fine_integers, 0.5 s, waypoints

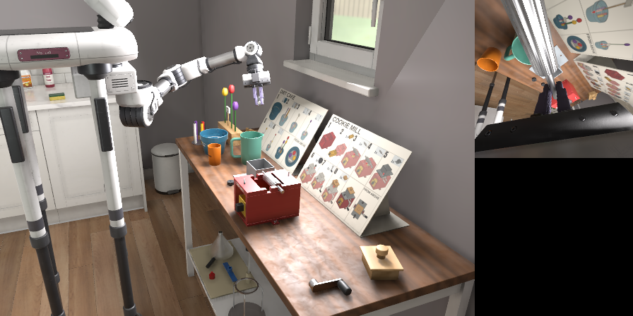R 741 12 276, -7 -46 -89, 89 -43 15, 11. Base. Camera 47 -1481 716, 34 86 -39, 93 -37 -1
74135,1215,27612,23466,14156,-4282,1134,0,0,0

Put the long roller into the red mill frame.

74140,1235,27702,23515,14175,-4192,11,-3637,-10020,9
